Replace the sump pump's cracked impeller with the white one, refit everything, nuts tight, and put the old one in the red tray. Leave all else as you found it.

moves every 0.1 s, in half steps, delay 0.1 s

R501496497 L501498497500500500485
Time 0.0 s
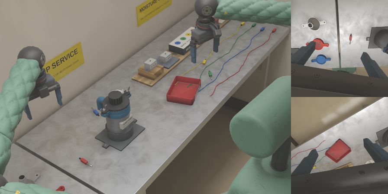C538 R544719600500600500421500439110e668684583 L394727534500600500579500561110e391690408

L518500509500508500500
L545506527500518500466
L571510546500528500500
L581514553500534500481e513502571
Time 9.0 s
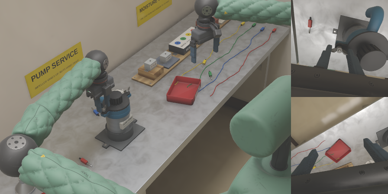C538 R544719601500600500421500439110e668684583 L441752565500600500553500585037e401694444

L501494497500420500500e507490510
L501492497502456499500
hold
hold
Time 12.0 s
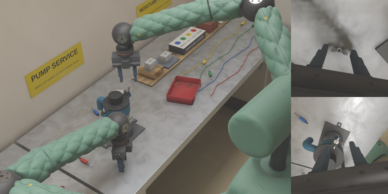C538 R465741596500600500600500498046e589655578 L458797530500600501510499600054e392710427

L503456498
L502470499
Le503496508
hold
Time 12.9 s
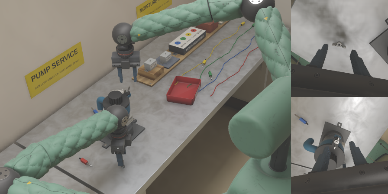C538 R465741596500600500600500498046e589655578 L458789530499600501510499600054e392706426

hold
hold
hold
R503520505
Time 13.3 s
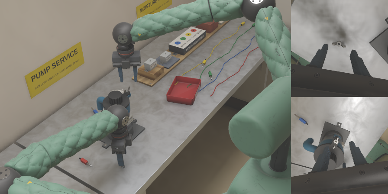C538 R466741596500600500600500498046e589655578 L458789531500600501510499600054e392706426

R504544509
R503554508
R503548501
R501528484
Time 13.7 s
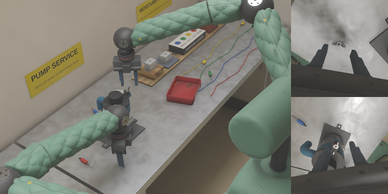C538 R466748597500600500600500498046e588659579 L458789531500600501510499600054e392706426

R502506472
R503494466
R509494472
R516496474
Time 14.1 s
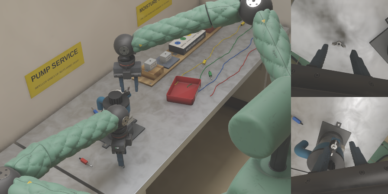C538 R466752593500600500600500497046e588659579 L458789531500600501510499600054e392706426

R525498483
R532496497
R538496513e522524521
R532496532e521544530
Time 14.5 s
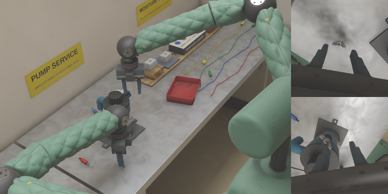C538 R470752589500600501600500498047e592658580 L458789531500600501510499600054e392706426

R520498547e505548528
R496500547e481538515
R479498539e461528507
R466498514e448520499
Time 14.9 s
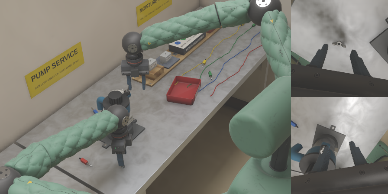C538 R473752597500600500600500498046e596663584 L458789531499600501510499600054e392706426

R463494489500500500500e448514495
R472494463e457506494
R489496452
R509496450
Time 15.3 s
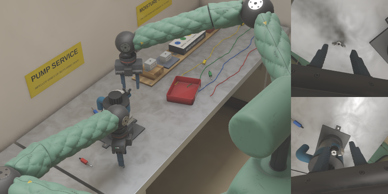C538 R467752597500600500600500498047e590664583 L458789531500600501510499600054e392706427

R528496459
R539494485
R538496510
R530498536
